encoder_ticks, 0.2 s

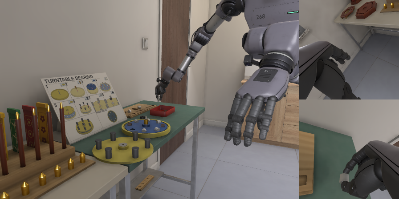R joints -55 57 63 18 -28 126, 5 -805 54, 0 0 -100, -19 -98 0, 4, tips 14 32 124, 22 59 125, 5 44 71, -11 40 63, -27 37 56. L joints 23 -11 88 -12 -74 0, 603 193 204, 0 0 -100, -100 0 0, 96, tips 15 12 123, 26 -105 124, 5 -106 125, -16 -106 122, -40 -102 103. Torso joints 573. Base. Camera 1047 419 360, -60 -78 -19, -79 61 1
1424,2700,2767,2256,1727,3478,4,14,32,124,22,59,125,5,44,71,-11,40,63,-27,37,56,2308,1917,3049,1917,1207,2053,96,15,12,123,26,-105,124,5,-106,125,-16,-106,122,-40,-102,103,573,0,0,2048

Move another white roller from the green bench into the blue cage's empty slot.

1382,2722,2847,2174,1707,3549,0,16,42,121,21,48,121,5,43,69,-11,40,60,-27,37,54,2309,1918,3049,1916,1207,2053,96,15,12,123,26,-105,124,5,-106,125,-16,-106,122,-40,-102,103,573,0,0,2048
